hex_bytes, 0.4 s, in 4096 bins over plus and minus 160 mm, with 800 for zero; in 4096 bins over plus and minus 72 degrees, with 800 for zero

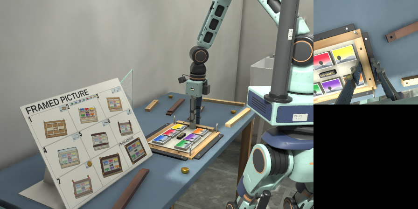R 168 482 1349, 0 100 1, 50 -1 87, 32. Base. Camera 516, 1 29 96, 100 -2 0

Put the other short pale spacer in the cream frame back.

80C80777A8008007F2C43800800800
